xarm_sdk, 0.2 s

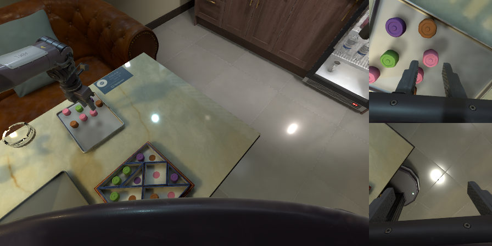R 457 -437 485, 1 0 -100, 0 -100 0, 110. L 598 406 68, 0 0 -100, -43 -91 0, 36. Base. Camera 124 -2 696, 51 -1 -86, -2 -100 0
right.set_servo_cartesian([456.7, -437.2, 484.7, 179.8, -0.3, 0.1])
right.set_gripper_position(850)
left.set_servo_cartesian([598.4, 406.3, 67.8, 179.9, 0.2, -25.2])
left.set_gripper_position(277)
base.move(0.0, 0.0, 0.0)

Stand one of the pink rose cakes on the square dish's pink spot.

right.set_servo_cartesian([456.9, -437.4, 484.6, 179.8, -0.3, 0.1])
left.set_servo_cartesian([597.3, 406.6, 52.8, 179.9, 0.2, -25.2])
base.move(-0.1, 0.0, 0.0)
